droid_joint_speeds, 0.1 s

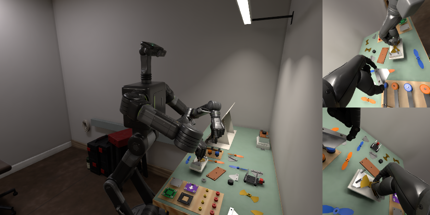R joints 74 18 -105 125 35 -105 123, 334 -27 929, 0 0 -100, 97 -26 0, 0, tips 16 39 124, 16 54 125, 6 45 63, -10 43 56, -22 42 51. L joints 33 37 -30 114 69 -84 -23, 401 133 982, 0 -1 -100, -35 94 0, 37, tips 15 -11 124, 15 -82 126, 6 -45 66, -10 -41 59, -22 -41 54. Torso joints 380. Base. Camera 437 -945 1463, -34 91 -25, 94 35 0

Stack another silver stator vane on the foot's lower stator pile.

[0.00, 0.00, 0.00, 0.00, 0.00, 0.00, 0.00, 1.00, 0.000, 0.000, 0.000, 0.000, 0.000, 0.000, 0.000, 0.000, 0.000, 0.000, 0.000, 0.000, 0.000, 0.000, 0.000, 0.00, 0.00, 0.00, 0.00, 0.00, 0.00, 0.00, 0.76, 0.000, 0.000, 0.000, 0.000, 0.000, 0.000, 0.000, 0.000, 0.000, 0.000, 0.000, 0.000, 0.000, 0.000, 0.000, 0.000, 0.000, 0.000, 0.00]
